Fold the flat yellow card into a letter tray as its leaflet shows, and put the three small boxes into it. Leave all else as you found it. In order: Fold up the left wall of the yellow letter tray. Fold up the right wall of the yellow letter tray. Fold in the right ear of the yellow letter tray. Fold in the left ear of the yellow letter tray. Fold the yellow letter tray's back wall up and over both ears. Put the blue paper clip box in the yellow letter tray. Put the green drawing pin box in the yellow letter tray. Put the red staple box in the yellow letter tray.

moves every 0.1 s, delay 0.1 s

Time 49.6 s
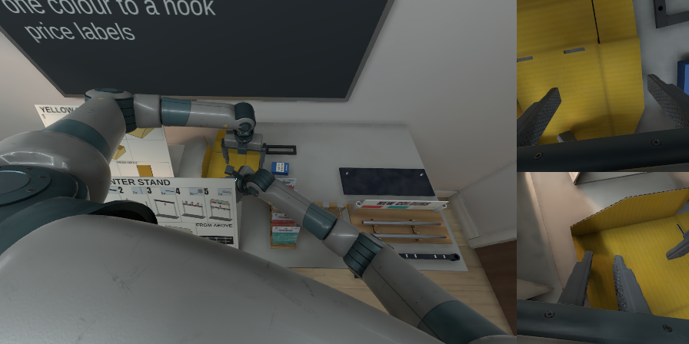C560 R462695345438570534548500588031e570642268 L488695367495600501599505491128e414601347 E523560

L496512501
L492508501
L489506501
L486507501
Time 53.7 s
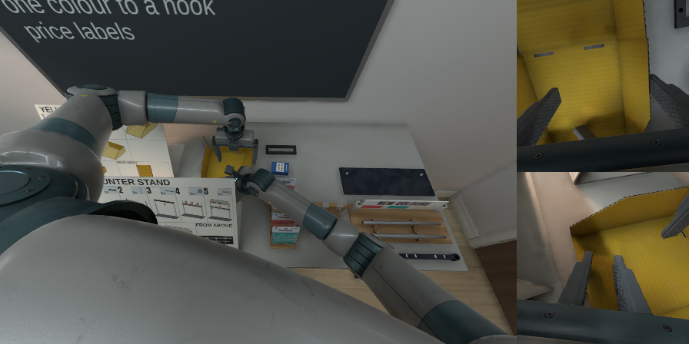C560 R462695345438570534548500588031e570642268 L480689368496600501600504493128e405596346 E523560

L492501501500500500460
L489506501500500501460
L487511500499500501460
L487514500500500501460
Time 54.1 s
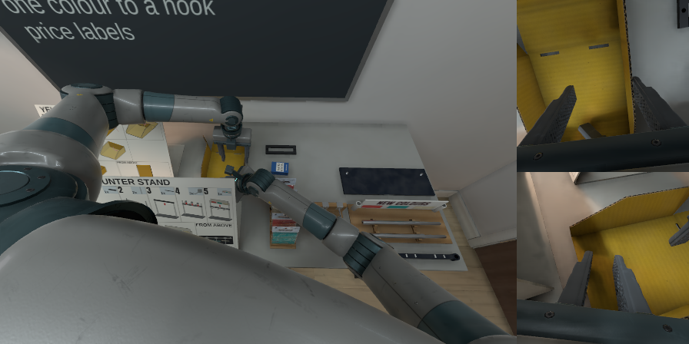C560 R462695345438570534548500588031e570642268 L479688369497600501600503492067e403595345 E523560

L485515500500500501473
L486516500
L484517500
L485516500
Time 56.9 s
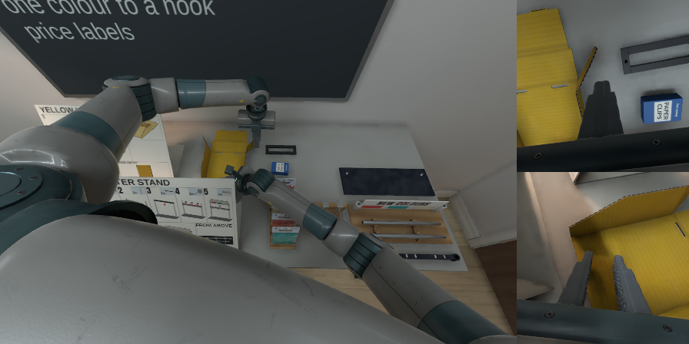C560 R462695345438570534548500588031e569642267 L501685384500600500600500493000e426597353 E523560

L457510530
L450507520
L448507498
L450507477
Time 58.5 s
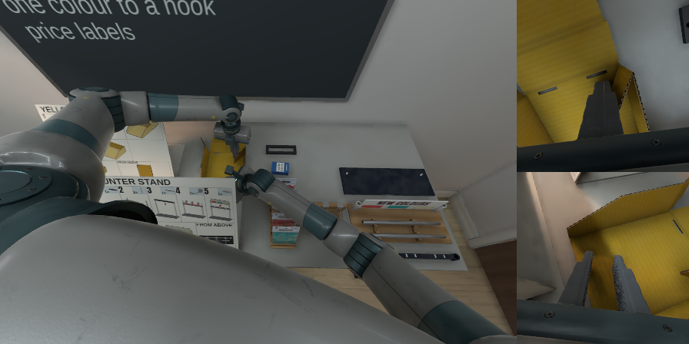C560 R463695344438571534548500588030e570642268 L478695382500600500596500474000e409597347 E523560

L491480531500522500500e502482510
L469470518501521500500
L448465507501519500500
L438465501501519500500
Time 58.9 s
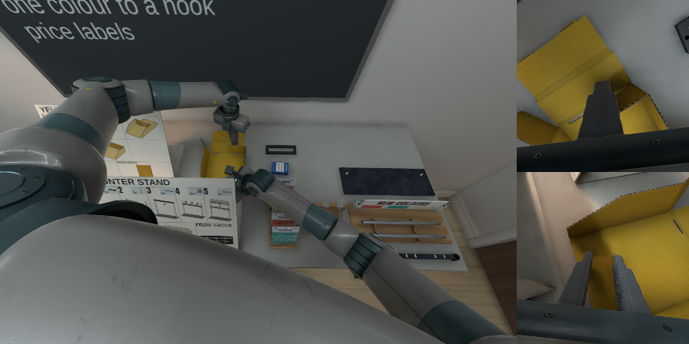C560 R462695344438571534548501588030e569642267 L474688391500600500587500452000e404590348 E523560

L433475496500519500500
L431485493499519500500
L429495490499519500500
L431503490499518500500
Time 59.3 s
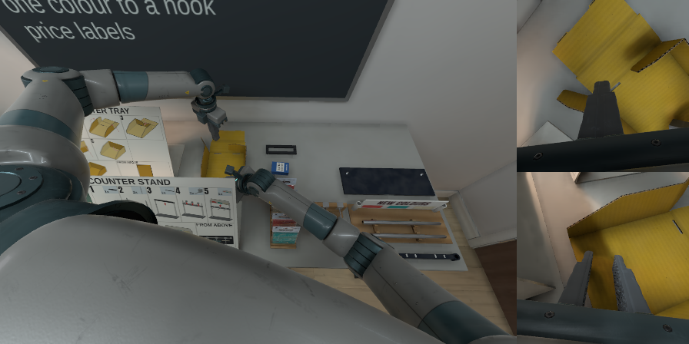C560 R463695344438571534548500588030e570642268 L454681391500600500576500435000e388582342 E523560

L450515494500513500500
L474525502
L505524515
L528517524500501501500e535515521
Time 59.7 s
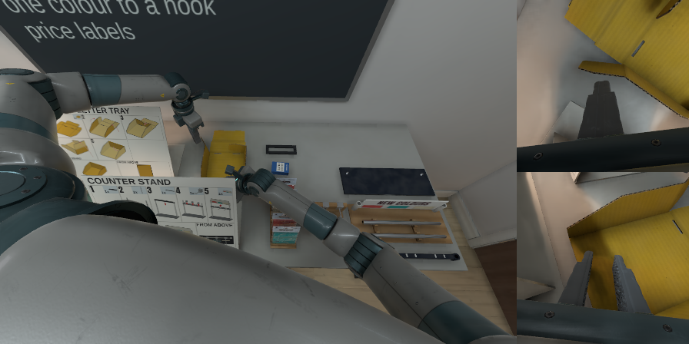C560 R463695345438571534548500588030e571642268 L439685390501600500566500425000e384582338 E523560

L547510522
L557506511
L556506492
L548506475
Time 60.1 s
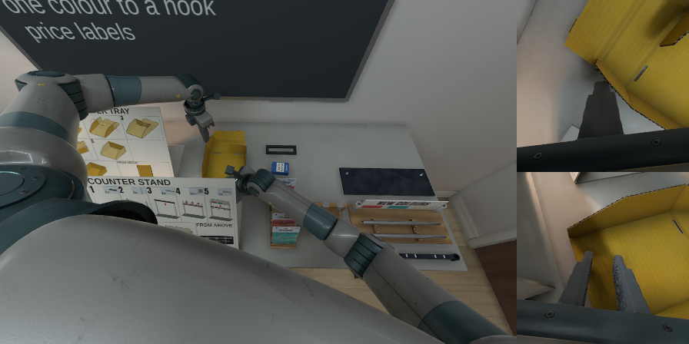C560 R463695344438571534548500588030e570642268 L454690394500600500566500425000e396587345 E523560

L530508459
L514509449
L498511449
L488510456
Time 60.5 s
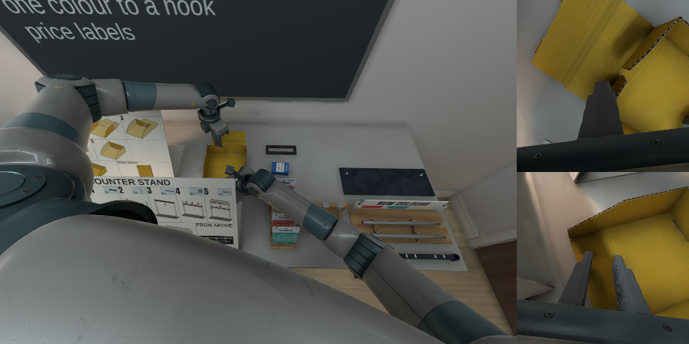C560 R463695344438571534548500588030e570642268 L461692381500600501566501425000e394589343 E523560

L484508468
L486506480499501500500
L497503496499507500500
L509502511499514500500
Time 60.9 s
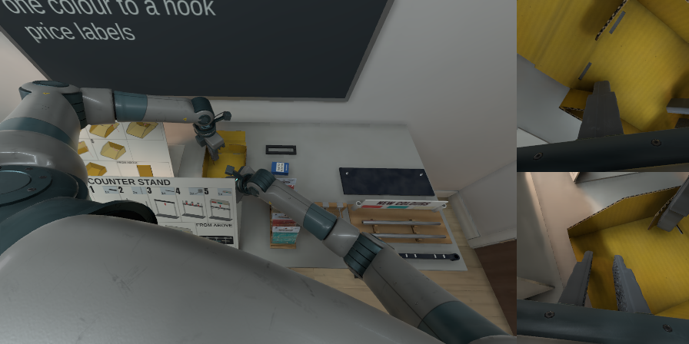C560 R463695345438571534548500588030e570642268 L457695374500600500565500424000e389589340 E523560

L518500530500519500500
L519499545500522500500e532501521
L511495550500523500500
L501489545501523500500
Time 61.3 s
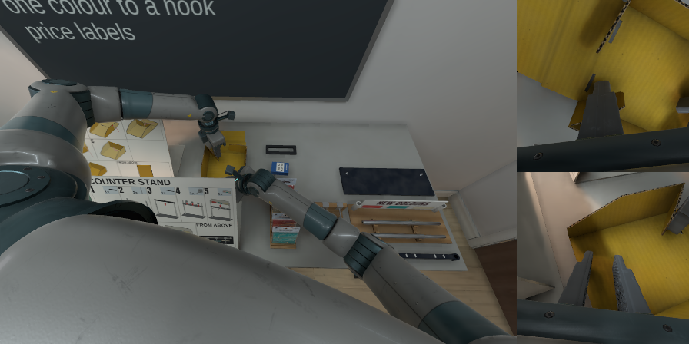C560 R463695345438571534548500588030e570642268 L462695385500600500547500412000e397590345 E523560

L497474536504522500500
L499461529509520500500
R507512500 L507458532512519501500
R507510498 L515464539514519501500
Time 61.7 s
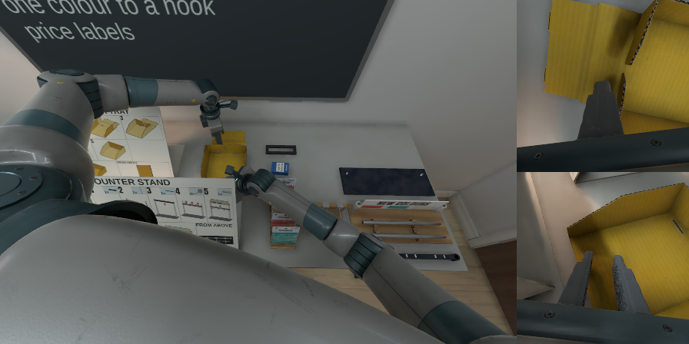C560 R463695344438571534548500588030e570642268 L461687394501600505528504404000e397584346 E523560

R506509491 L524476547514519502500
R505509483 L528490551514519502500
R505509484 L526508545514518503500
R504510489 L521523534514517503500
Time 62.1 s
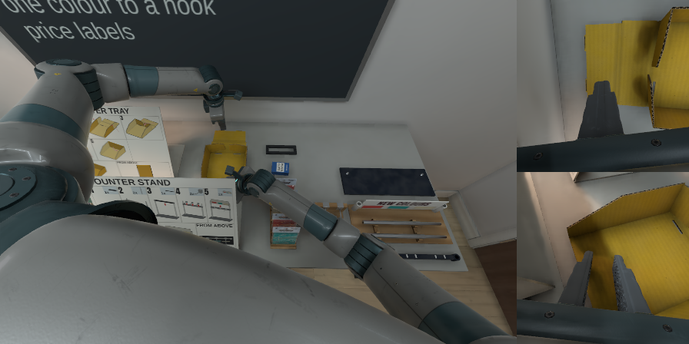C560 R463695342439571534549499587030e571643265 L468680408502598519508519402000e404584349 E523560

R503512493 L512524520510513503500
R503515496
hold
L501503501502501500500
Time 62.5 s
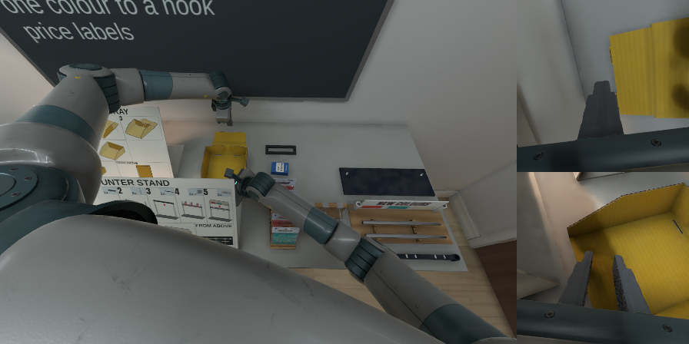C560 R463695342439571535549499587030e570644265 L472686415502596528494528404000e407587350 E523560

hold
hold
R503515495 L500500499
hold
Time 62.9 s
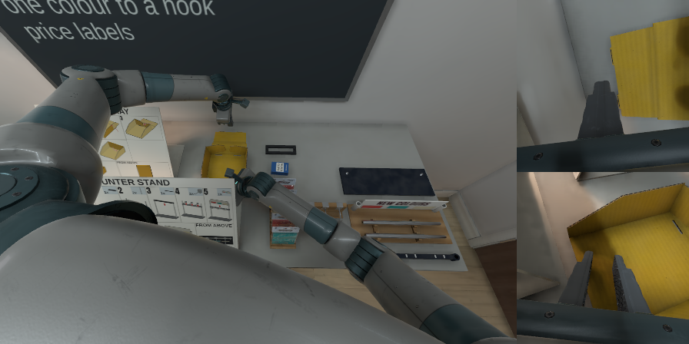C560 R463695342439571535549500587030e570644265 L472687416502596529494530405000e407588350 E523560

L500501499
L499511502500499500500
L498521504500498500500
L498526504e515512502
L499525502500498500500
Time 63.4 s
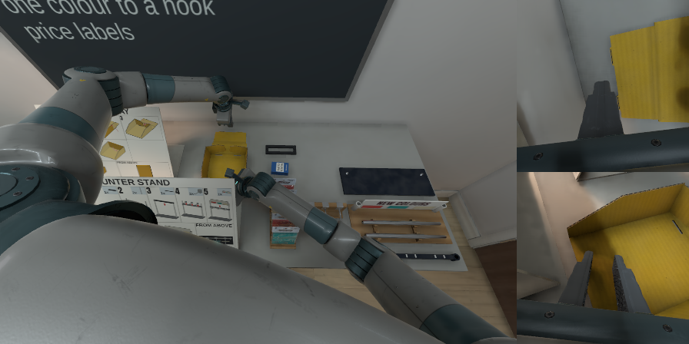C560 R463695342439571535549500587030e570644265 L471692417502596529495529405000e409590350 E523560

L500519501
L500514499
L500508495
L500504491
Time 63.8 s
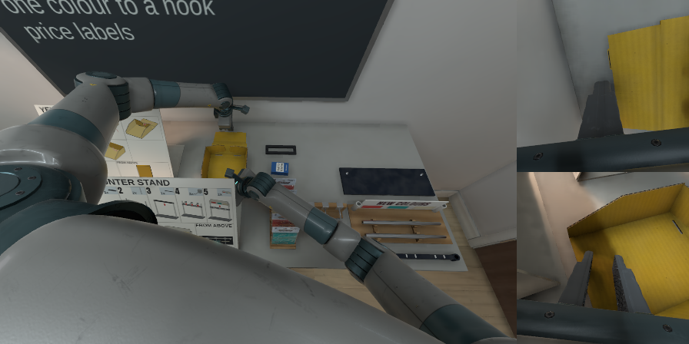C560 R463695342439571535549500587030e570644265 L471697417501596529496529404000e412592350 E523560

L500502488
L500501487
L500496489
L500489492
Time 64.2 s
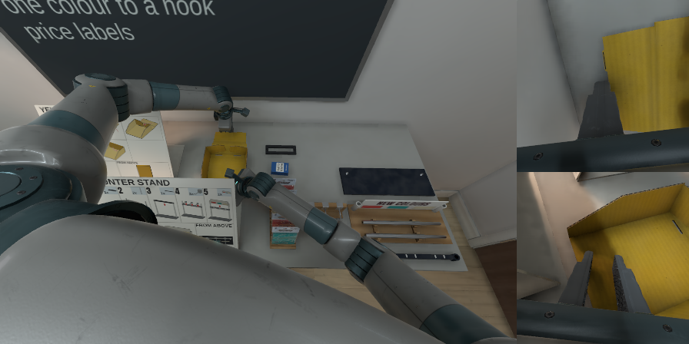C560 R463695342439571535549500587030e570644265 L471697415501595531496531405000e410592349 E523560

L500481492
L500475490498500500500
L500472487495500500500
L500472484492500500500
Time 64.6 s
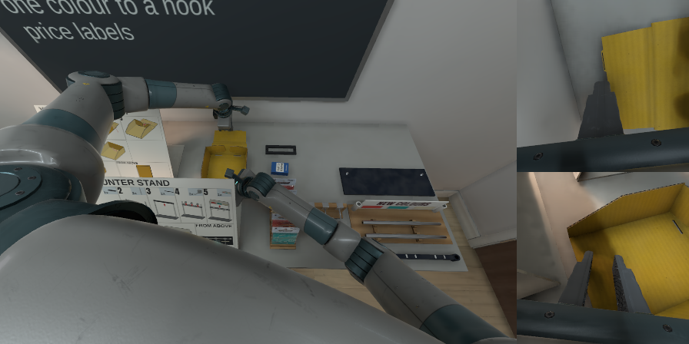C560 R463695342439571535549500587030e570644265 L471692414501595530496531405000e407589349 E523560

R503515496 L499474481488500500500
L499480478486500501500
L499491476485500501500
L499502476485500501500
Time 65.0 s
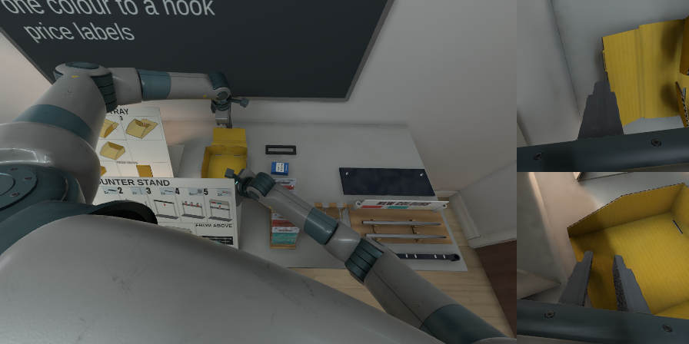C560 R463695342439571535549500587030e570644265 L471684409501598520496520402000e406585351 E523560

L499514478484500500500
L500519479484500500500
L499511478488500501500
L499496477
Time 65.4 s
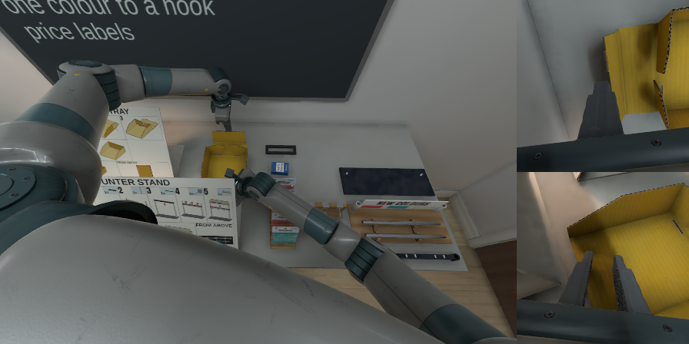C560 R463695342439571535549500587030e570644265 L470688402500600503496503400000e409587352 E523560

L499483474
L499477472498500500500
L499480469
L499484468
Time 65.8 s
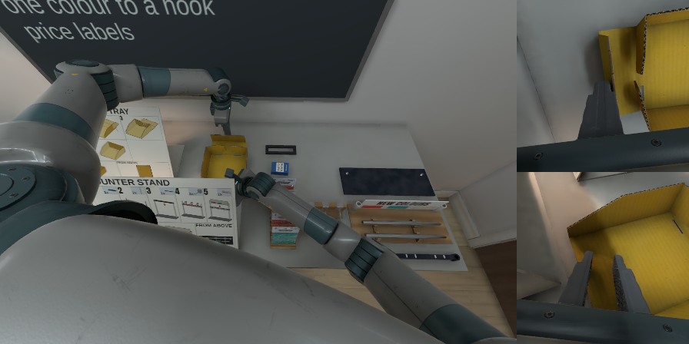C560 R463695342439571535549500587030e570644265 L470683395500600501496501400000e404584350 E523560

L499489467
L499494469499500500514
L500499475499500500509
L500503482499500500521
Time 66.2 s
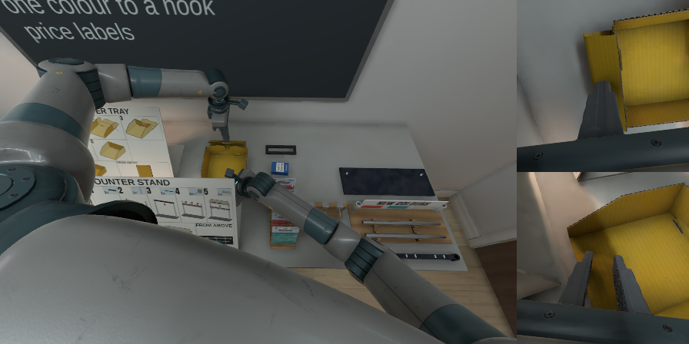C560 R463695342439571535549500587030e570644265 L470680386500600501496501400014e399583348 E523560

L500508489
L500511493500500500518e502503500
L500515495
L500517496
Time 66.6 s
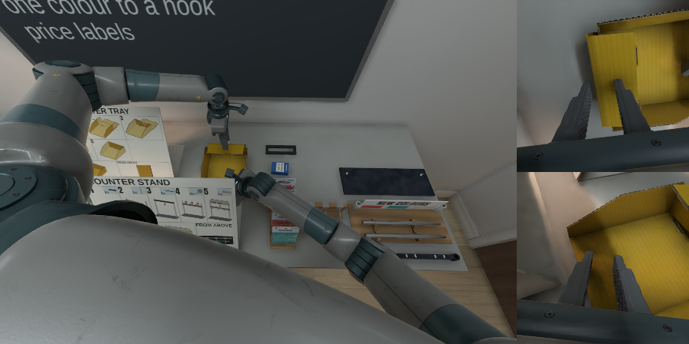C560 R463695342439571535549500587030e570644265 L470681383500600500496500400034e399583348 E523560

L500515498
hold
hold
hold
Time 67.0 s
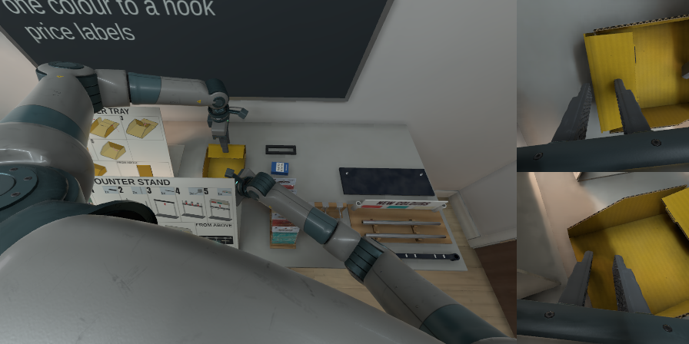C560 R463695342439571535549500587030e570644266 L470684382500600500496500400034e399584348 E523560

L500501500
L500497500
L500496500
hold
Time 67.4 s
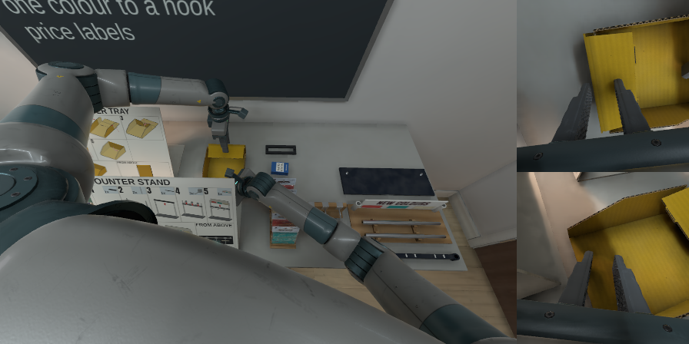C560 R463695342439571535549500587030e570644265 L470683382500600500496500400034e399584348 E523560

L500502501
L500508501
L500509501
hold
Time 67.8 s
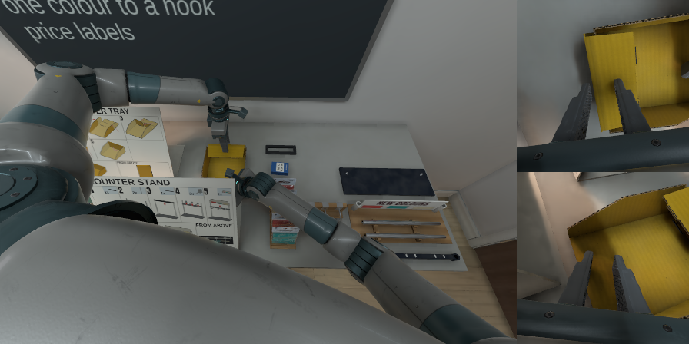C560 R463695342439571535549500587030e570644265 L470684382500600500496500400034e399584348 E523560

L500506502
hold
hold
hold
